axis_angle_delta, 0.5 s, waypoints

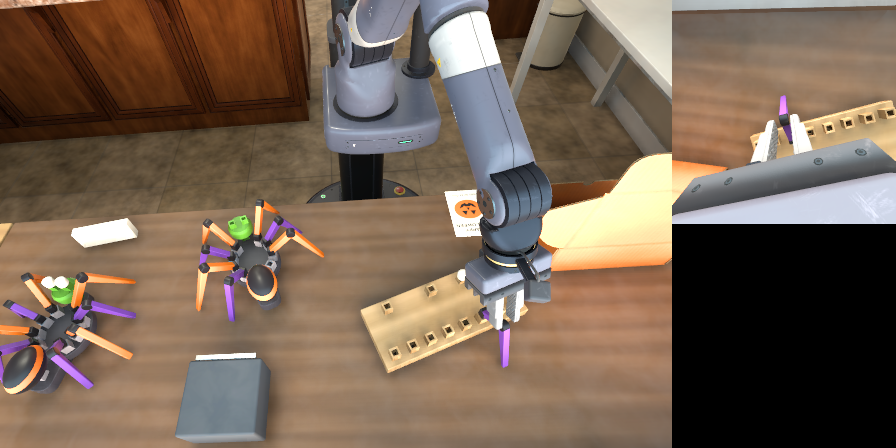R 648 169 103, 33 12 -94, 33 -95 -1, 21. Base. Camera 876 -65 687, -59 -3 -80, 4 100 -7

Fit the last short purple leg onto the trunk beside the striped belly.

position: 0.0 0.0 -2.6
